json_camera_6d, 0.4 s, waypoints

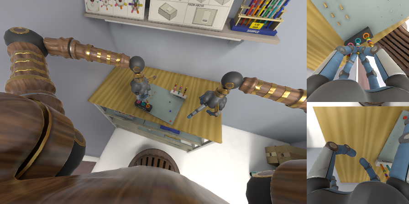R 362 52 711, 0 54 84, -44 -76 48, 21, tips 0 -20 163, 146 0 157, 0 20 162, -146 0 158. L -85 -40 761, 0 54 84, 96 23 -14, 11, tips 0 15 179, 14 0 180, 0 -15 179, -16 0 179. Base. Camera 1618, 0 -54 -84
{"right": {"position": [0.362, 0.052, 0.711], "rotation": [-0.896, 0.375, -0.239, -0.445, -0.757, 0.480], "gripper": 0.021, "thumb": [0.000, -0.020, 0.163], "index": [0.146, 0.000, 0.157], "middle": [0.000, 0.020, 0.162], "ring": [-0.146, 0.000, 0.158]}, "left": {"position": [-0.085, -0.040, 0.761], "rotation": [0.268, -0.811, 0.520, 0.963, 0.227, -0.143], "gripper": 0.011, "thumb": [0.000, 0.015, 0.179], "index": [0.014, 0.000, 0.180], "middle": [0.000, -0.015, 0.179], "ring": [-0.016, 0.000, 0.179]}, "base": [0.000, 0.000, 0.000]}

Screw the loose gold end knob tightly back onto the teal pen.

{"right": {"position": [0.362, 0.052, 0.711], "rotation": [-0.896, 0.375, -0.238, -0.444, -0.756, 0.480], "gripper": 0.021, "thumb": [0.000, -0.020, 0.163], "index": [0.147, 0.000, 0.158], "middle": [0.000, 0.020, 0.162], "ring": [-0.146, 0.000, 0.157]}, "left": {"position": [-0.085, -0.040, 0.761], "rotation": [0.784, -0.524, 0.333, 0.621, 0.661, -0.420], "gripper": 0.000, "thumb": [0.000, 0.008, 0.175], "index": [0.004, 0.001, 0.174], "middle": [0.000, -0.006, 0.173], "ring": [-0.006, 0.000, 0.174]}, "base": [0.000, 0.000, 0.000]}
